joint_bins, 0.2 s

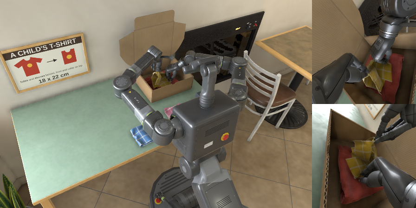R joints 95 49 -90 94 94 -48 -10, 572 -162 45, 3 4 -100, 61 79 5, 0, tips 14 40 125, 20 52 126, 3 50 125, -13 47 122, -27 49 109. L joints 105 12 -84 78 77 -65 29, 589 -72 147, 0 0 -100, -77 64 0, 0, tips 14 -45 124, 22 -50 126, 4 -46 125, -13 -47 121, -28 -49 109. Torso joints 190. Base. Camera -522 639 1157, 59 -38 -71, -50 -87 4

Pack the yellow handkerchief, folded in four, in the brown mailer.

131 129 131 128 131 123 128 0 128 128 128 128 128 128 128 128 128 128 128 128 128 128 128 128 128 128 128 128 128 128 0 128 128 128 128 128 128 128 128 128 128 128 128 128 128 128 128 128 128 128
